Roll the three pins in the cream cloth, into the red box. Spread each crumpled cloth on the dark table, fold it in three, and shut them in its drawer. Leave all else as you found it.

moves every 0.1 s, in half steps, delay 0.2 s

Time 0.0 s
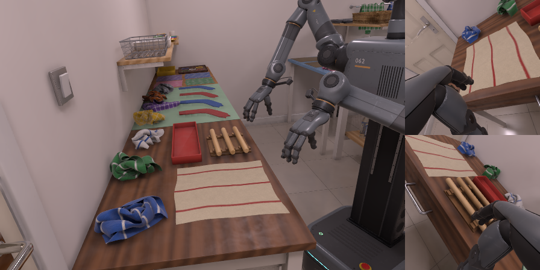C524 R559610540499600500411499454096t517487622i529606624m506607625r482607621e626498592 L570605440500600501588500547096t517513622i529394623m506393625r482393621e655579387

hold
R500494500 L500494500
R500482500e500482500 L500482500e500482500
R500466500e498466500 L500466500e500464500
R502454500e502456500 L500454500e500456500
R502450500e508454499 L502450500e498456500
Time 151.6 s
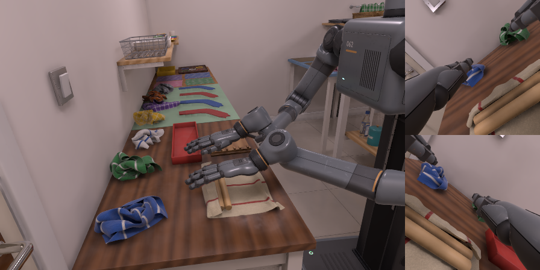C524 R501622461463593497407463493029t557603574i533643596m506653601r478644597e600595533 L504621414463593497593537507028t558397574i533357597m506347601r478356597e615588358

R494538498500500506500 L492538504502500506500
R494536496500500506500 L492538504502500506500
R494534496 L492534502500500506500
R494530498498498504500e498500498 L494530500500500504500
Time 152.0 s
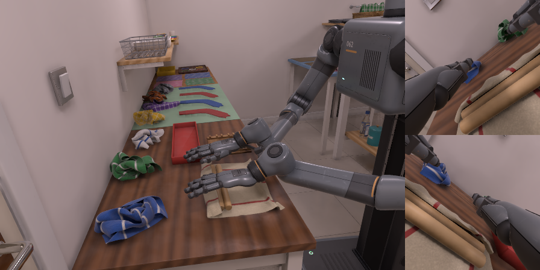C524 R499630461459591497409459493029t557603574i533643596m506653601r478644597e601596531 L502630414459591497591541507028t558397574i533357597m506347601r478356597e616591361

R496520500 L496520500500500504500
R498508500500500502500 L498508502
R502502498
hold
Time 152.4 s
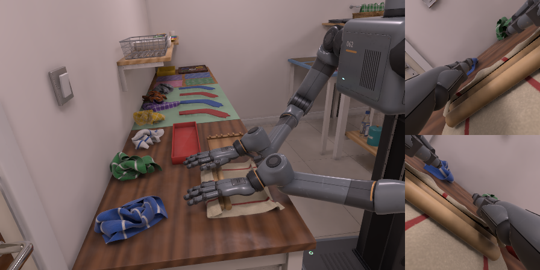C524 R498636460456590496411456493029t557603574i533643596m506653601r478644597e601597530 L501636414456590497590544507028t558397574i533357597m506347601r478356597e616593364

hold
L500502500
R500504500 L500504500
R500506500 L502506500
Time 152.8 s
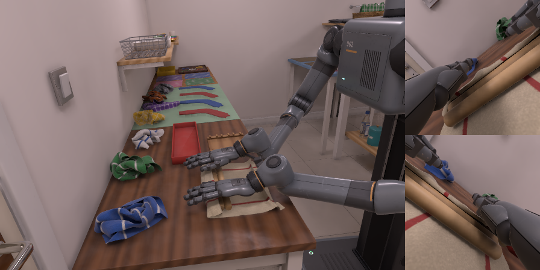C524 R498637460456590496411456493029t557603574i533643596m506653601r478644597e602597530 L501636415456590497589544507028t558397574i533357597m506347601r478356597e616593364

R500506500 L500506500
R500506500 L500506500
R500506500 L500506500
R500506500 L500506500
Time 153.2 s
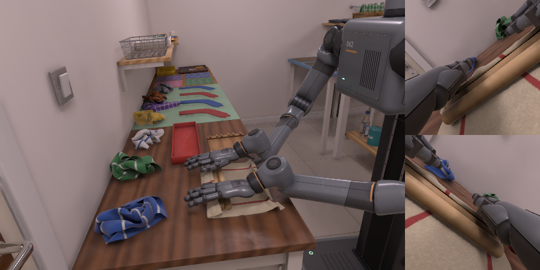C524 R498638460456590496411456493029t558603574i533643596m506653601r478644597e602597530 L501638414456590497589544507028t558397574i533357597m506347601r478356597e616593365

R500506500 L500506500
R500508500 L500506500
R500508502 L500506500
R500506502 L500506500
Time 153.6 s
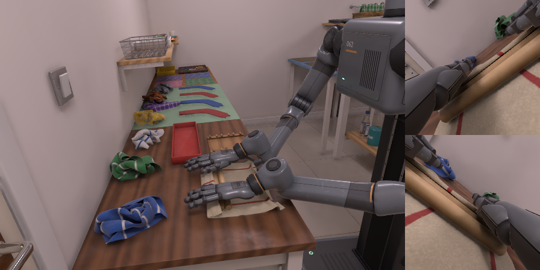C524 R498639460456590496411456493029t558603574i533643596m506653601r478644597e602597529 L501639414456590497589544507028t558397574i533357597m506347601r478356597e617593365

R500506500 L500506500
R502506500 L500506500
R502506500 L500506500
R500506500 L500506500
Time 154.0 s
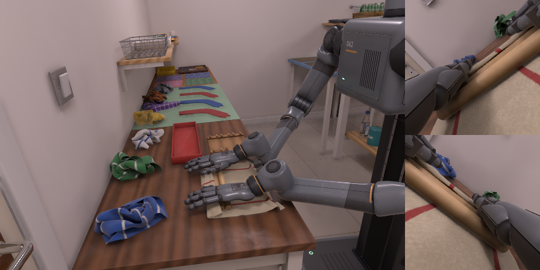C524 R498641460456590496411456493029t557603574i533643596m506653601r478644597e602597529 L501640414456590497589544507028t558397574i533357597m506347601r478356597e617594366

R500500500t501500500 L500498500
Rt499500500
Rt501500500
hold
